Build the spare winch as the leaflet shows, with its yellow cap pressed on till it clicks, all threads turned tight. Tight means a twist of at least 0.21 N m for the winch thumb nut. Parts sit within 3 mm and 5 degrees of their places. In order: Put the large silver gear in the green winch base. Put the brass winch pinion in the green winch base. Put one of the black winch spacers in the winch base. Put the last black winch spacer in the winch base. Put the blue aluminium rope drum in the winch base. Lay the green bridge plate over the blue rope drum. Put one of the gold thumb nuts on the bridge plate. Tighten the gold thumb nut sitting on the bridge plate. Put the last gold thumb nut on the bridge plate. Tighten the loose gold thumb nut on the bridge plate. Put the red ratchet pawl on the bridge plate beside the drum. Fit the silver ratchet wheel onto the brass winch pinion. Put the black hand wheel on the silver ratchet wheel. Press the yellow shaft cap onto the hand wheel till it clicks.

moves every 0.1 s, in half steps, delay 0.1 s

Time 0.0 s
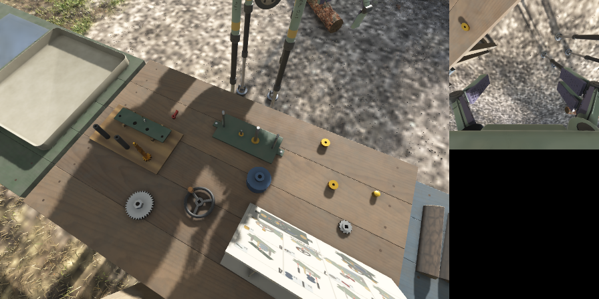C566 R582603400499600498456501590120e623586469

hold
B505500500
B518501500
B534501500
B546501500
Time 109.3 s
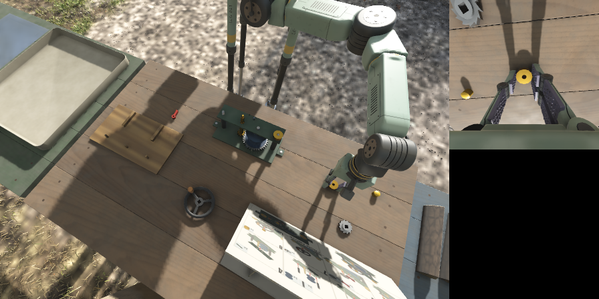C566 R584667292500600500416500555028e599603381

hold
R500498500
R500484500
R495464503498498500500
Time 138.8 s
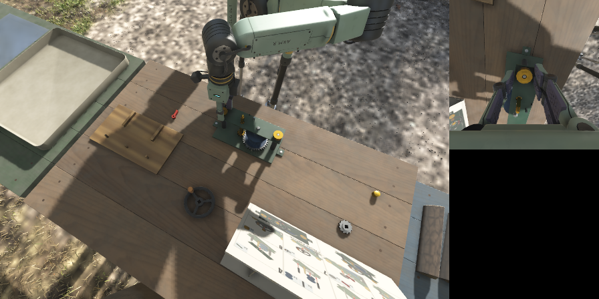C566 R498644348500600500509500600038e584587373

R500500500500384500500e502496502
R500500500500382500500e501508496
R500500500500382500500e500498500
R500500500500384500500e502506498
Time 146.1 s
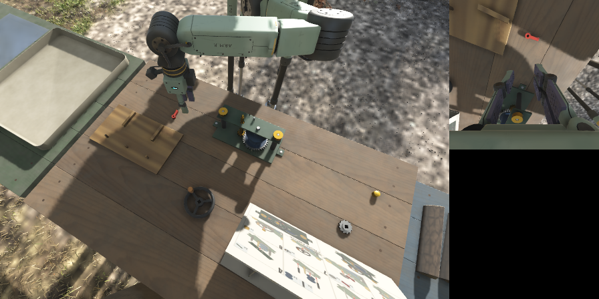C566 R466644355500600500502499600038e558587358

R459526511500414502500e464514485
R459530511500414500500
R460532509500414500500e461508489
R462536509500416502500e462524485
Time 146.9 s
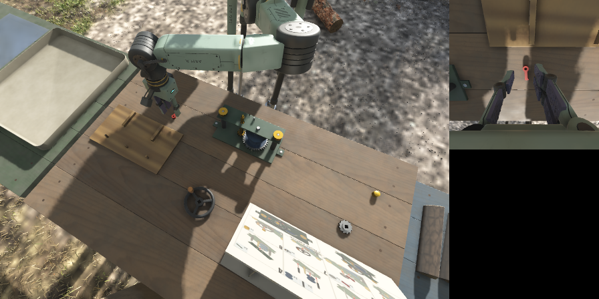C566 R451659359500600500411500545038e541591353

hold
R500500500500500500500
hold
R500502502500500500496
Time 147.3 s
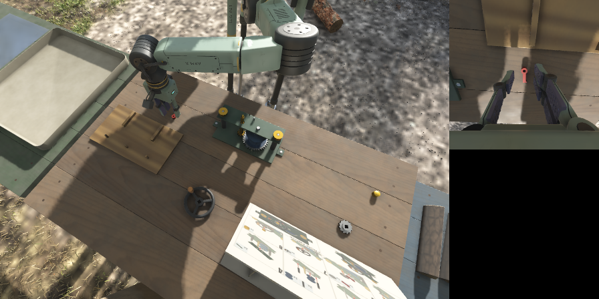C566 R450660359500600500409500542038e541592353

R502514502
R502526500500498500500
R500530500
R500528500
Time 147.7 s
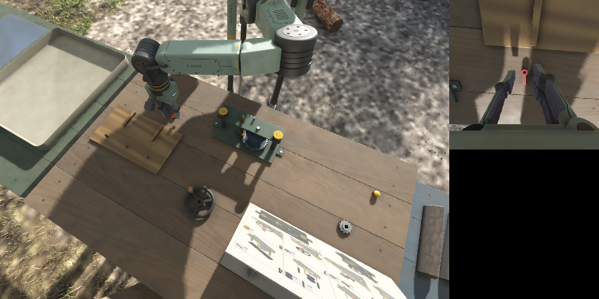C566 R451665359500600500409500541034e540594352

R500516500
hold
hold
R500500500500500500466
hold
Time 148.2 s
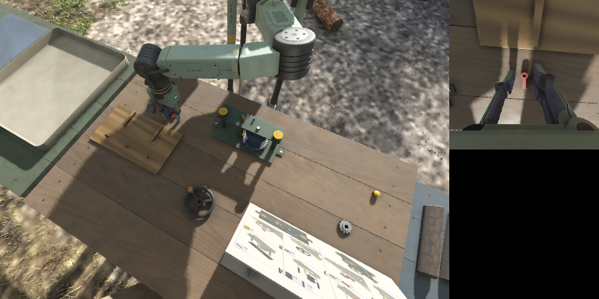C566 R451667360500600500409500541034e540595352

hold
hold
hold
hold
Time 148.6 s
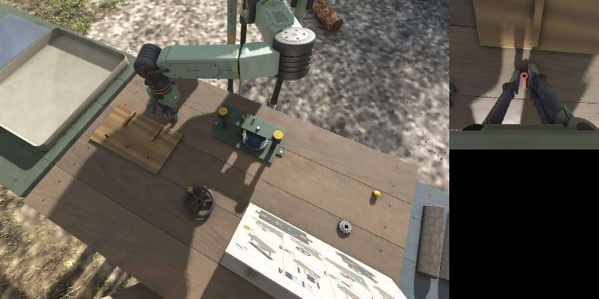C566 R451667360500600500409500541012e540595352

hold
hold
R500496500
R500484500
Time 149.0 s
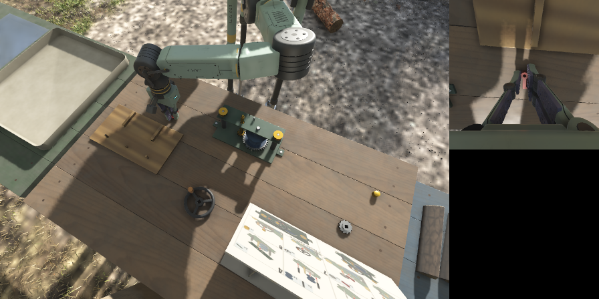C566 R451667360500600500409500541011e540595352

R504466499498496500500
R524438492493486503500
R545420488489474506500e566472518
R573414481486458512500e597482526
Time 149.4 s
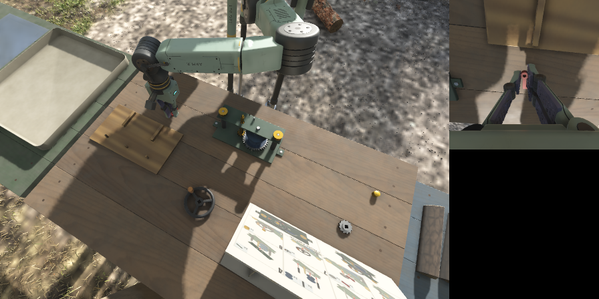C566 R454657358499600496406500534011e547589355

R590422476483446515500e613484537
R599428471482440519500e622502543
R605432470482438521500e624506555
R607440473488438520500e614500565
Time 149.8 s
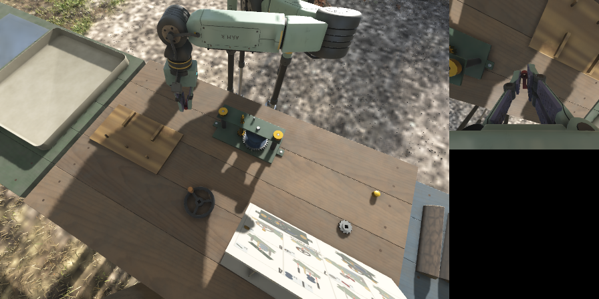C566 R473641353489598482401489497011e572589364

R609444471493436517500e604492574
R613452470504434511500
R617464470515432507500
R615478472526434501500
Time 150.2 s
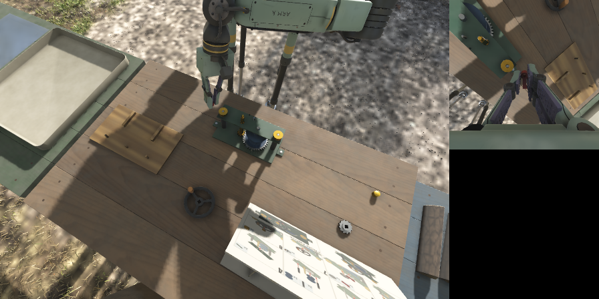C566 R496629347490596474415478453011e592587379

R611488473533436498500
R595508479536444494500
R580526482532454494500
R549538489519472495500e510498514
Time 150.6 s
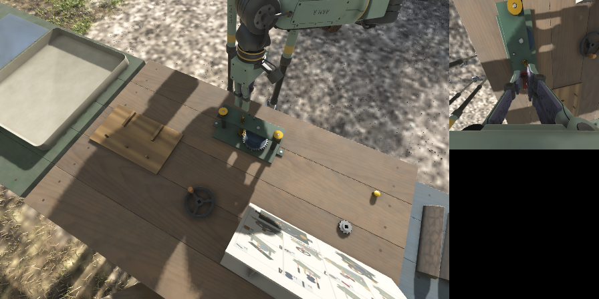C566 R516628343497600492440492420011e597586386

R519538495507488497500
R502522500
hold
hold
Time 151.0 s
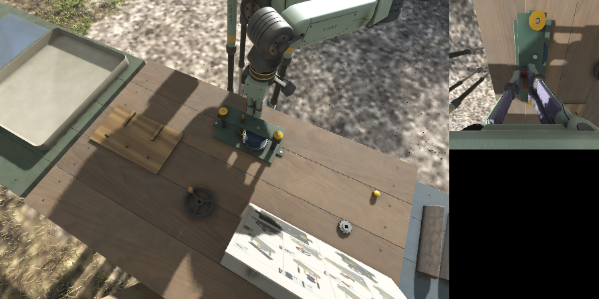C566 R522635342500600500451500413011e599587388

R500512500
R500526500
R500532500
R502530500
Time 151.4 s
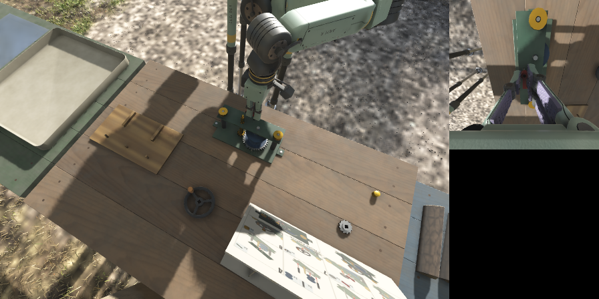C566 R522639341500600500451500413011e599588387

R502524500
R500518500
R500514498
R500512498
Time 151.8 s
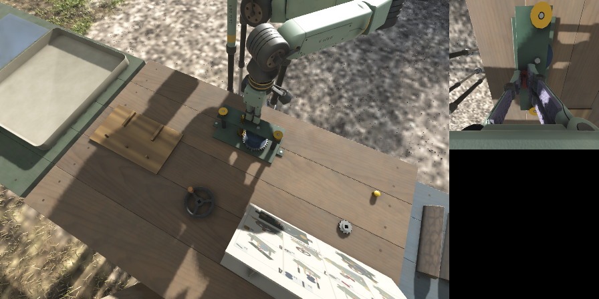C566 R522643342500600500451500413011e600590387

hold
hold
hold
R500502498500500500510
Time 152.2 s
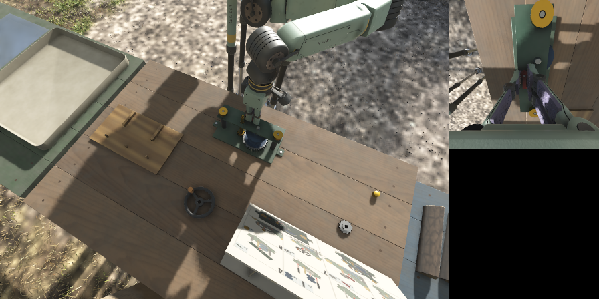C566 R522644342500600500451500413011e600590387

R500502498500500500508
R500500500
hold
hold
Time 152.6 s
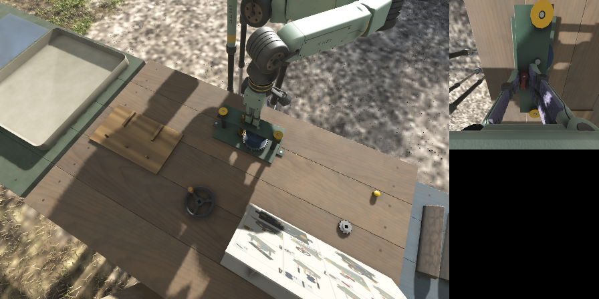C566 R523644341500600500451500413020e600591387

hold
R500500500500500500480
hold
hold
